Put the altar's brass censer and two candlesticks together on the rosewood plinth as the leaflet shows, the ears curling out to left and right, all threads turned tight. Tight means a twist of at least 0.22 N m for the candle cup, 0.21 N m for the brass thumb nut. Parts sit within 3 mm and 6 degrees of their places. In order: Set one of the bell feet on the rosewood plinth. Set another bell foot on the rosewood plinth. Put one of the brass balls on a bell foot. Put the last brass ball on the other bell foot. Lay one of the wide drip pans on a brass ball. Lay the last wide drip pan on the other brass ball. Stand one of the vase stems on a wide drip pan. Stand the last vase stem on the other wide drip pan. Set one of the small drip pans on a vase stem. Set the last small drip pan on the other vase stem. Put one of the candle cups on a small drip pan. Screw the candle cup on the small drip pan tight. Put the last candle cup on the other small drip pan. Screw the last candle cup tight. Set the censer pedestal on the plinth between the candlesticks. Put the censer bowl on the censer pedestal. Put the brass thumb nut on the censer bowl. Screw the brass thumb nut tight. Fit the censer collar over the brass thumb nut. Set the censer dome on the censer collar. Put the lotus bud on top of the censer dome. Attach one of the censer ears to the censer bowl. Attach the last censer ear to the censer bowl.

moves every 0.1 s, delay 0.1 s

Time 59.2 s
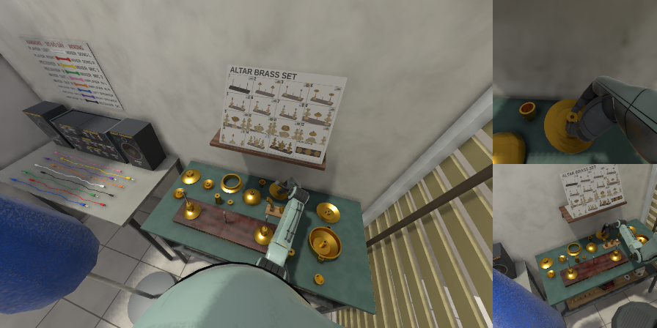C547 R550708394463589529560499580008t519536648i521575650m508552579r487550570e516661275 E488546

R487453479
R479458476m500502498r500502499
R470464474
R464468474500500500500
R460473475500501500500
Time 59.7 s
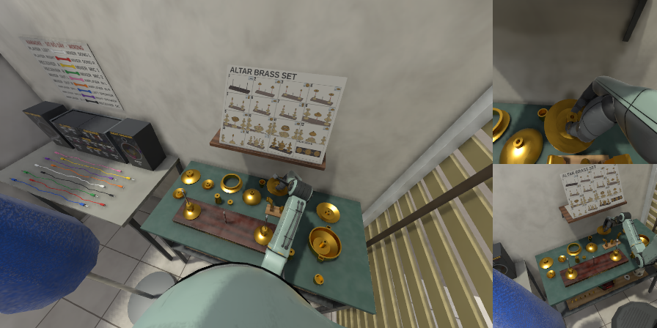C547 R541684382463589528559500581009t519536648i521575650m508554576r487552568e512665267 E488546

R457476476499501501500
R455479478499502501500
R453481479500502501500
R451482481500502501500
R451483483499502501500
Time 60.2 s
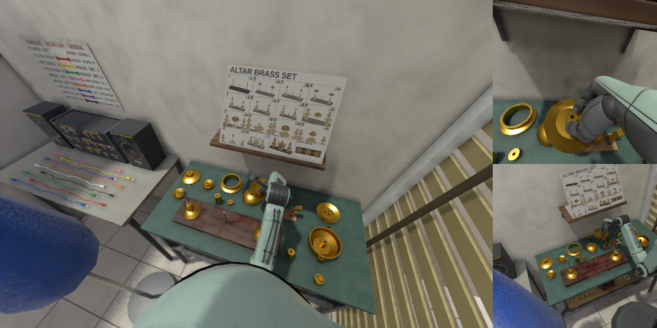C547 R518671370464589530562499578009t519536648i521575650m508554575r487552567e502668256 E488546

R450484484499502501500
R449486486500503501500
R449486488500503500500
R448486489499502500500
R447487492499502501500
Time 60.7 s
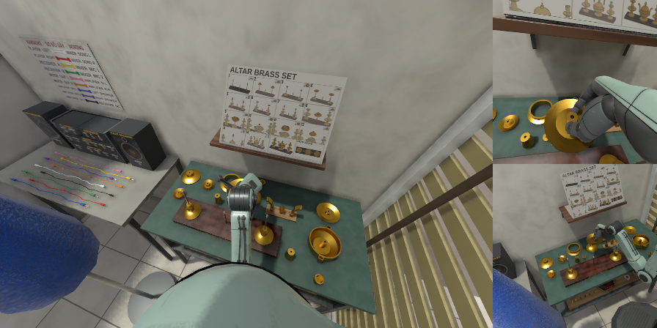C547 R493663362466588532567499574009t519536648i521575650m508554575r487552567e496669252 E488546

R447488494500502501500
R447487495500502501500
R447488496499502501500
R446489499499502501500
R446490502
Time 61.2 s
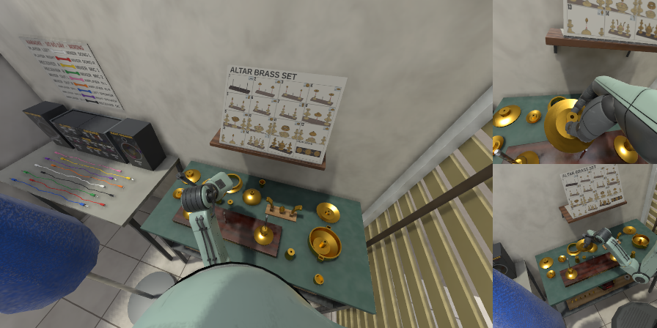C547 R462656358468588534571499570009t519536648i521575650m508554575r487552567e487667259 E488546

R446492504500501500500
R448495505500502500500
R454500506
R463506507
R479509505500500501500
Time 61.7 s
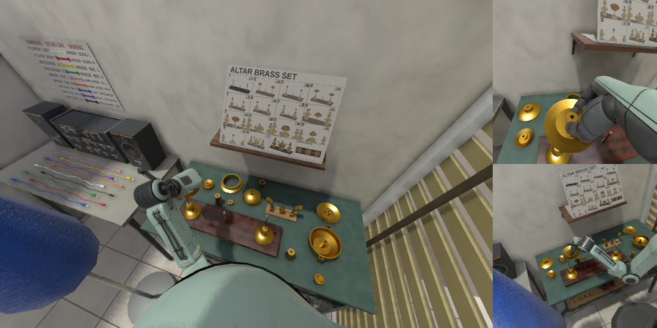C547 R433653360469589535574499568009t520536648i521575650m508554575r487552567e472662268 E488546

R492509503
R499506501500500501500
hold
hold
hold
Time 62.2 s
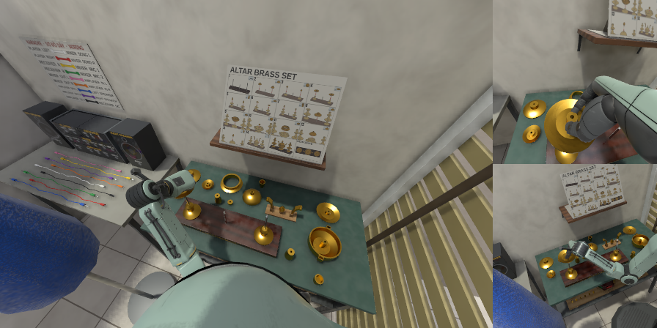C547 R427657362469588535574500567009t520536648i521575650m508554575r487552567e470662268 E488546

hold
R500500499
R500502499
R500504499
R500504500
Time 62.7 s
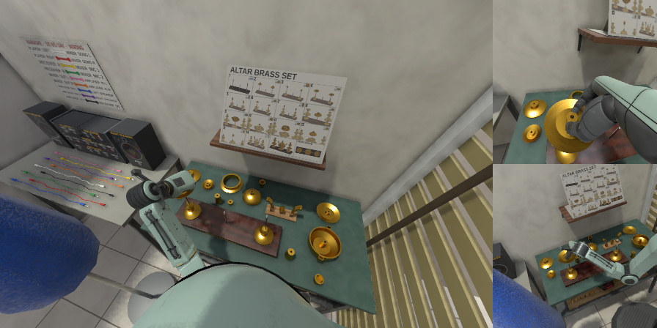C547 R427658362469588535574500567009t520536648i521575650m508554575r487552567e470662268 E488546

R499504500
R500504500
R500505499
R500505499
R500504499
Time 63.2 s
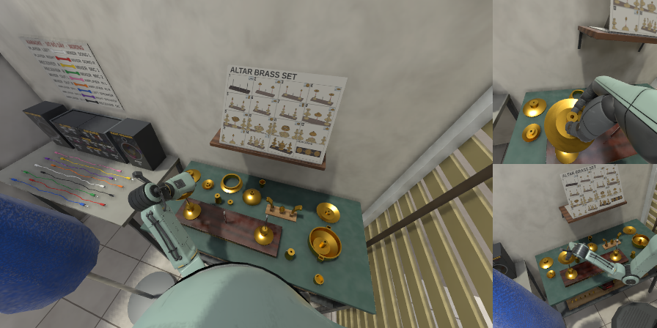C547 R427661362469588535574500567009t520536648i521575650m508554575r487552567e471663267 E488546

hold
hold
hold
hold
hold
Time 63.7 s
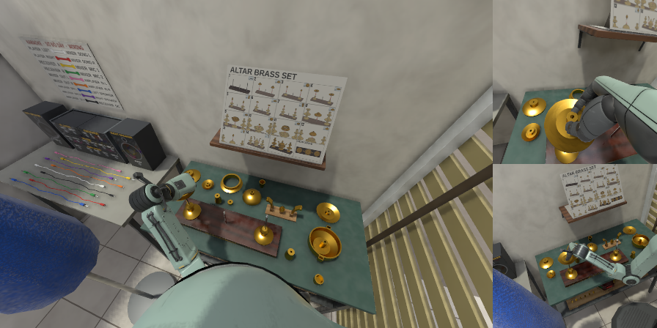C547 R427662362469588535574500567009t520536648i521575650m508554575r487552567e472663266 E488546

R499506499
R499515499
R500526499
R499535499t503518495i503479493
R499541499
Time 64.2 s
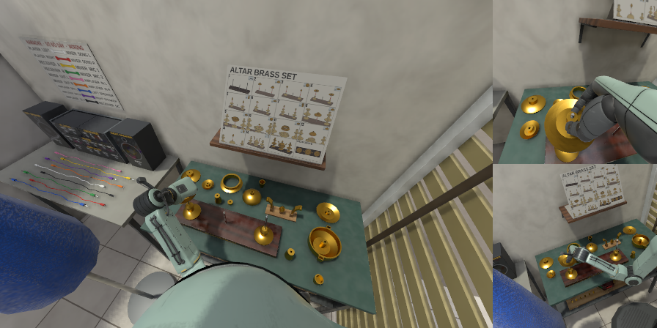C547 R427670362469588535574500567009t520537648i521575650m508554575r487552567e474664264 E488546

R499543499
R499538499
R499530499
R499520499
R499512499
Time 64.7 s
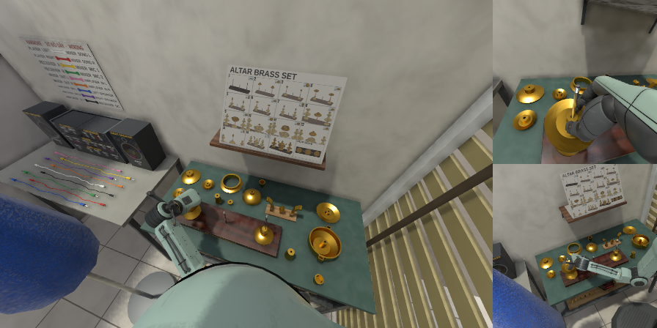C547 R427690362469588535574500567009t520537648i521575650m508554575r487552567e479667258 E488546

hold
R499501499
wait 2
R499501499t502509498i502489497
Rt500499500i500499500
R499501499i500501500
Rt500499500
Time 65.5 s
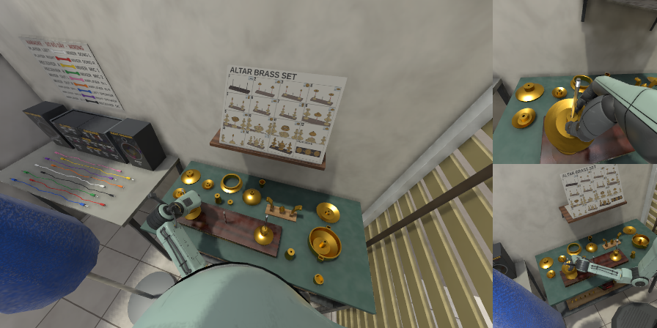C547 R427692362469588535574500567011t520536649i521577651m508554575r487552567e480667257 E488546

Rt500499500i500500499
R501500499
R505495494t500495500i499504500m500500501r500500501
R510489489t500492500i499508499m500500502r500498505
R516484486500501500500t500489500i499511499m500498509r500499506
R523482486500502500500i500507500m500499507r500499506
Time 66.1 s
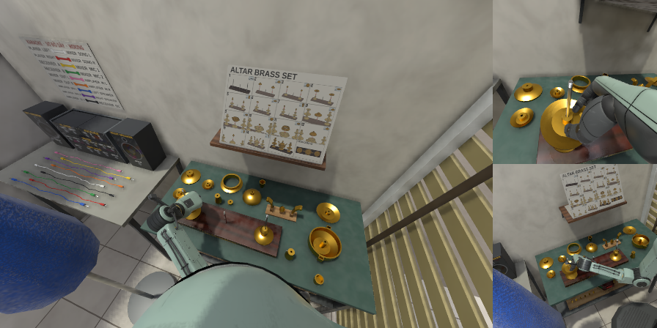C547 R430689358468588535574500567021t520529648i520584650m508554577r487551570e482667255 E488546

R534481491500504500500t500496500m499500507r500499506
R544480498499505499500m499500506r500498505
R548480503499505499500m500499506r500498504
R550481504500506500500
R552483504500506500500
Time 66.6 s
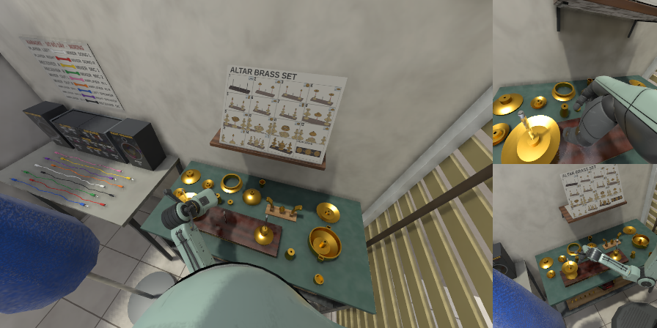C547 R451678356471589536579500561028t520523648i520589650m508552589r487549579e488669250 E488546

R552485504500506499500r500500501
R552487504500506499500
R553488504500506499500
R554490502501506499500
R553493500501506499500
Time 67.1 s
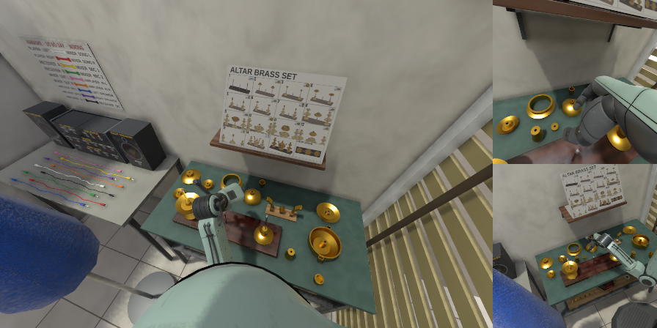C547 R481671358475589539585501553028t520523648i520589650m508552589r487548580e493669248 E488546

R554495499500507500500
R554497498500507500500
R553501496500507499500
R554504495500507499500
R553506494500507499500
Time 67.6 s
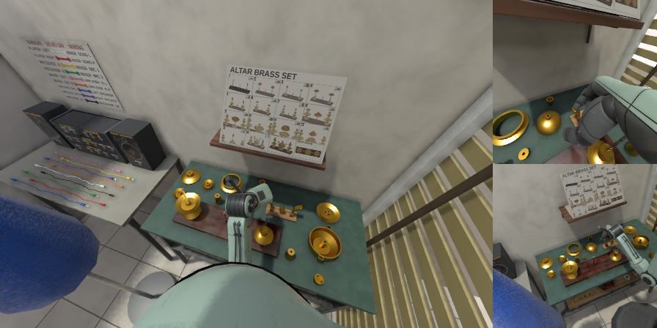C547 R511669357479588542590501543028t520523648i520589650m508552589r487548580e497670246 E488546

R553509493500507499500
R552513492500507499500
R552515492500507499500
R551517492500507499500
R551518492500506499500
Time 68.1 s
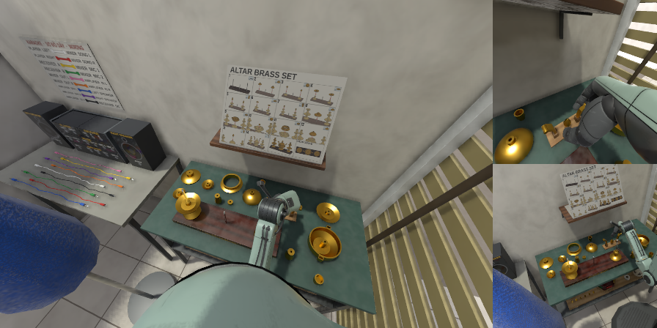C547 R540675353484588544595501532028t520523648i520589650m508552589r487548580e498670244 E488546

R550520493500506499500
R550521494501506499500
R550522495500506499500
R549523495500506499500
R548523497500506499500
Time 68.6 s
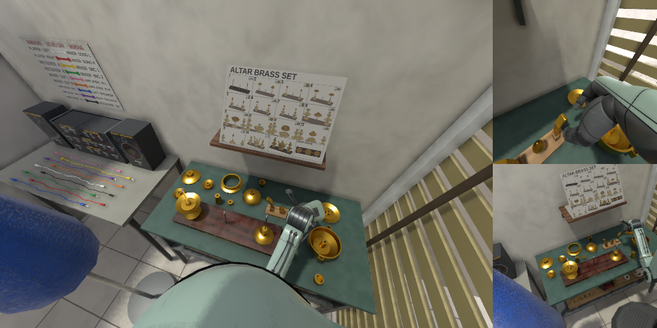C547 R568686349489588545598501522028t520523648i520589650m508552589r487548580e501670245 E488546

R549525498500506499500
R549525500500506499500
R548525500500506499500
R547525503500506498500
R546526505500505498500
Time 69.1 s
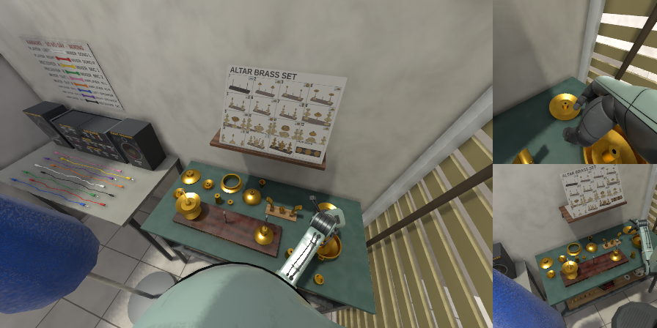C547 R592699348493588546599501513028t520523648i520589650m508552589r487548580e510668252 E488546

R540525508500505499500
R532522509500505499500
R521516509500504499500
R509510508500503499500
R502504505
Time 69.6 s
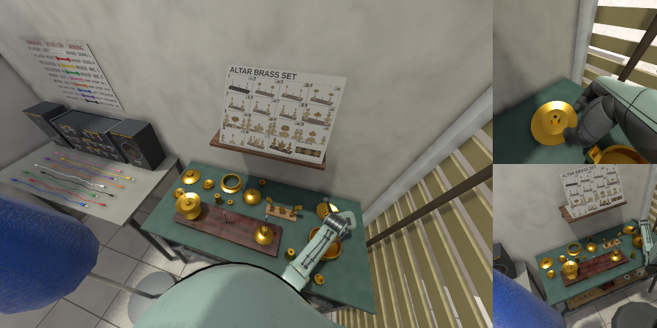C547 R613711352497588547600501505028t520523648i520589650m508552589r487548580e521664261 E488546

hold
hold
hold
hold
R500506508t500503500i500496500
R500512516t500505500i500495500
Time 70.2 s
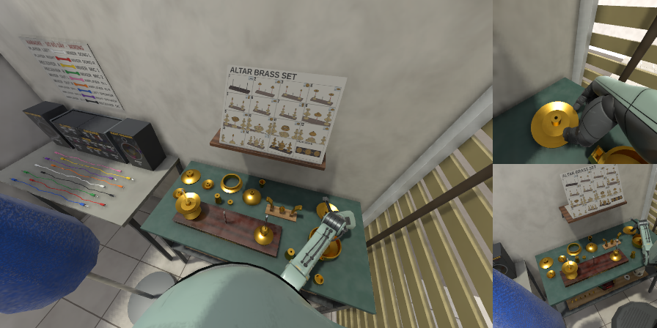C547 R613712353498588547600500504028t520523648i520589650m508552589r487548580e521664262 E488546

R500514519i500495500
R500513518t500504500i500494500
R499512513t500503500i500494500
R499508510501500500500t500503500i501494500
R499506507t500504500i501494500
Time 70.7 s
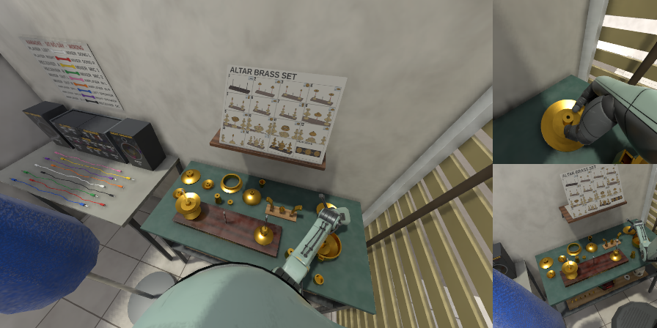C547 R613719362498589547600500504018t520529649i520581650m508552589r487548580e525661268 E488546

R500504504i501494500
Rt500504500i500499500
Rt499504500
Rt499501500
Rt500506499i501490498m500500499r500500499
R500500500t501513496i502482495m500500496r500500496
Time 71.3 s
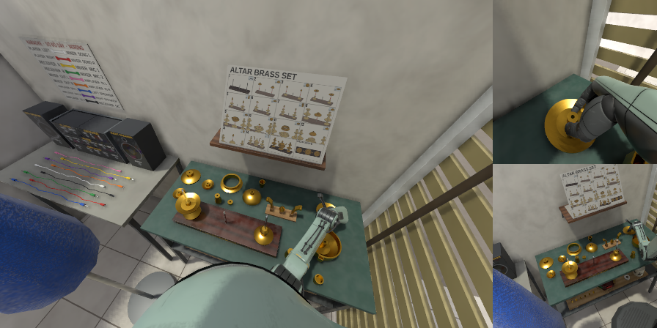C547 R613721364498588547600500504012t520534649i521577651m508552589r487548580e526661269 E488546

Rt502519494i503478493
Rt502520494m500500496r500500496
Ri504480493m500500496r500500497
R500498500t502520494m500500496r500500497
R500491500i503480493m500500496r500500497
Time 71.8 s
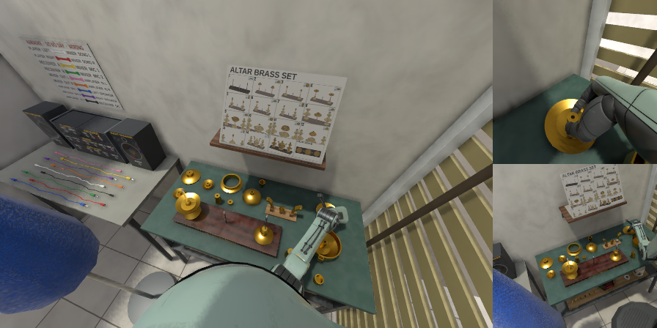C547 R613721364498588547600500504009t519535648i521574650m508553584r487548575e526661269 E488546

R500481499500499500500m500500496r500501497
R498469496500497500500
R496459491500496500500m500500497r500501497
R492454486500495500500
R490453481500493500500t503520494m500501497r500501498
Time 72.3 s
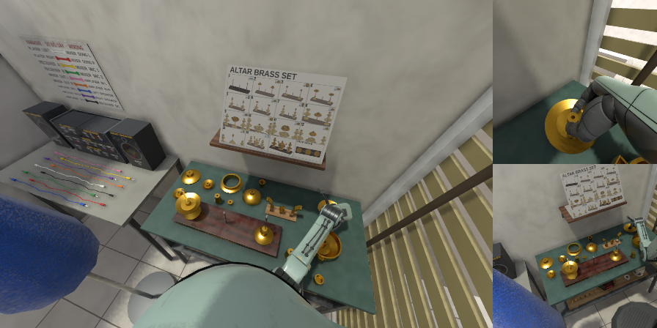C547 R612709362497588547600500507009t519535648i521574650m508553579r487550570e524662267 E488546

R488455476500493500500
R487457473500493501500r500502499
R486459470500492501500
R486460468500492500500
R486462467500493501500
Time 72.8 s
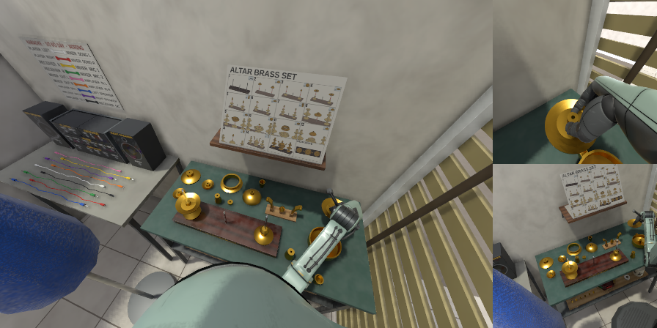C547 R605684349491588546598500520009t519535648i521574650m509554576r487552568e520665259 E488546

R485462467500493501500
R485462467500493501500
R485462467499494501500
R486461467499495501500
R486462468500495501500
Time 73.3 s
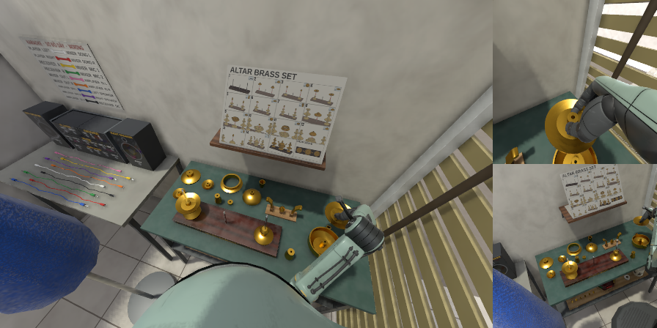C547 R597664330486588545595499531009t519535648i521574650m509554576r487552568e519666253 E488546

R486464470500495501500
R487467473
R491475479499498501500
R494484486499498501500
R497491494
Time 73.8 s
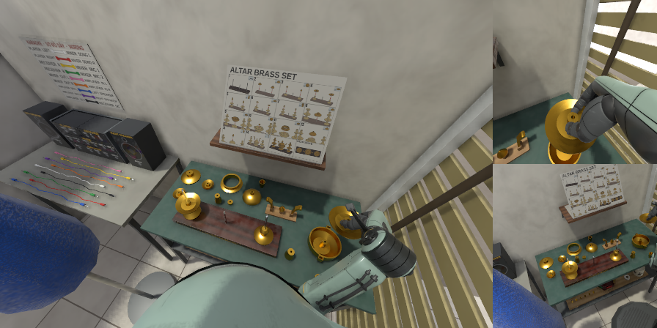C547 R590646315483588544593499536009t519535648i521574650m509554576r487552568e525665252 E488546

hold
R500499500
hold
hold
Rt504520494 B500500502
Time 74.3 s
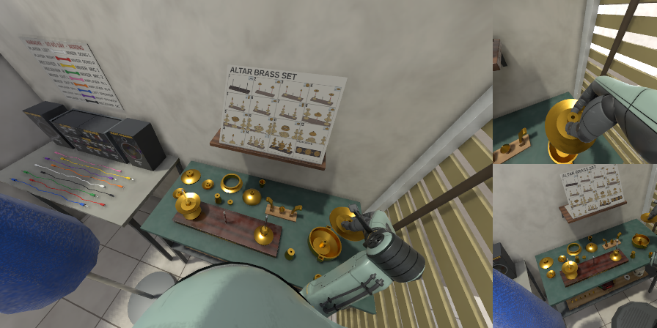C547 R589644313482588543593500538009t519535648i521574650m509554576r487552568e526665252 E488546

B500500507
B500500512
B500500517
B500500522
R499499500 B500500527
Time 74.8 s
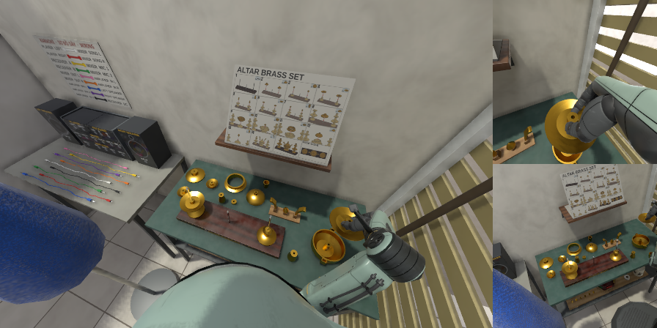C547 R589644313482588543593501538009t520535648i521574650m509554576r487552568e527665252 E488546

B500500531
B500500535
B500500539
B500500543
B500500547
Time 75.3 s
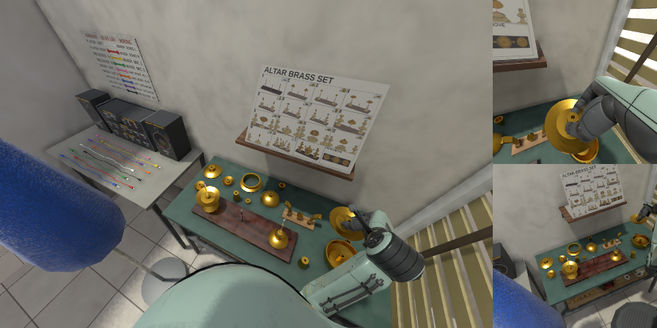C547 R589644313482588543593500538009t520535648i521574650m509554576r487552568e527665252 E488546

R499499500 B500500551
B500500554
B500500557
B500500560
B500500562
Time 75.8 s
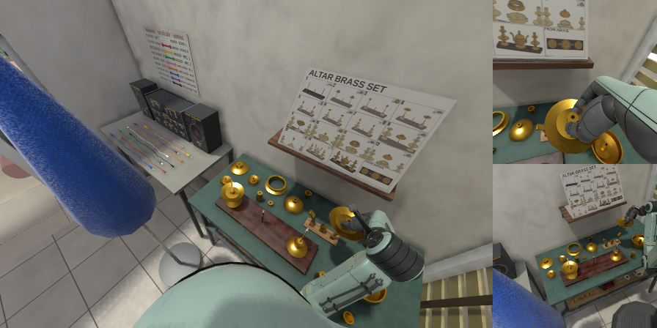C547 R589644314482588543593500538009t520535648i521574650m509554576r487552568e527665251 E488546

R500499500 B500500564
B500500566
B500500567
B500500568
B500500569
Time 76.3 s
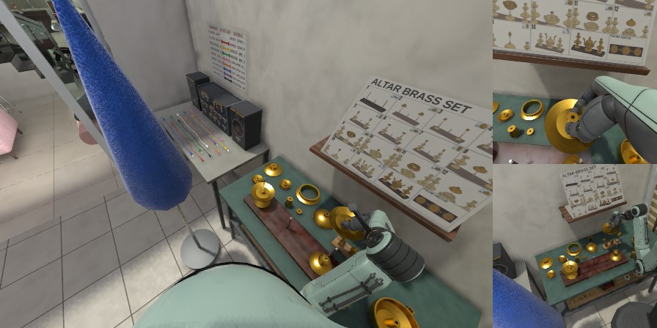C547 R589644314482588543593501538009t520535648i521574650m509554576r487552568e527665251 E488546

B500500570
B500500570
B500500569
B500500569
B500500568
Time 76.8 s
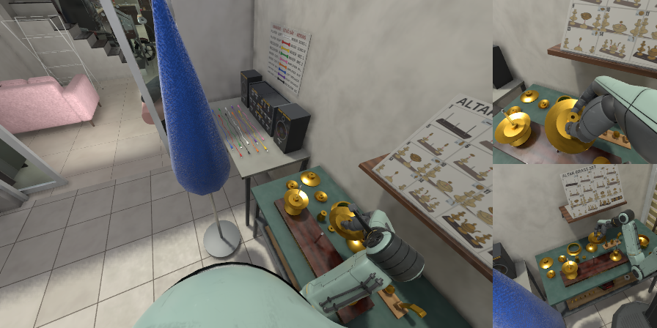C547 R589644314482588543593500538009t520535648i521574650m509554576r487552568e527665251 E488546

B500500567
B500500565
B500500563
B500500561
B500500558
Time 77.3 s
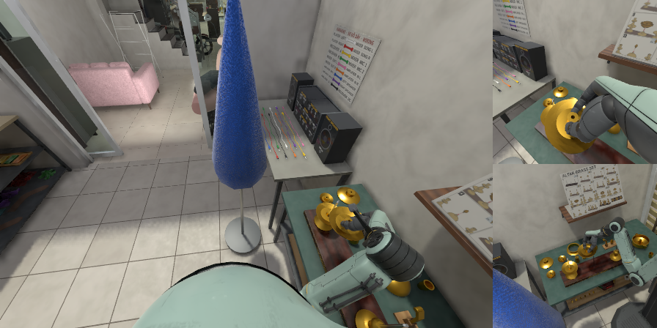C547 R589644314482588543593500538009t520535648i521574650m509554576r487552568e527665251 E488546

B500500555
B500500552
B500500549
B500500546
B500500542
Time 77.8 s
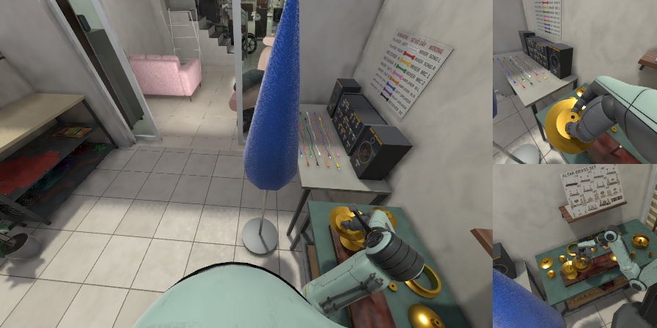C547 R589644314482588543593500538009t520535648i521574650m509554576r487552568e527665252 E488546

B500500537
B500500533
B500500529
B500500524
B500500519
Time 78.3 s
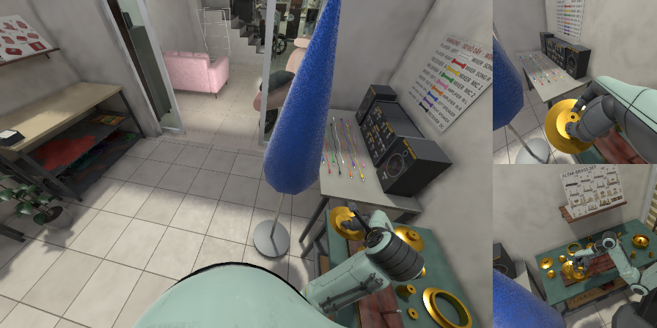C547 R589644314482588543593500538009t520535648i521574650m509554576r487552568e527665252 E488546

R500499499 B500500514
R501499499 B500500510
hold
B503500498
B512500488
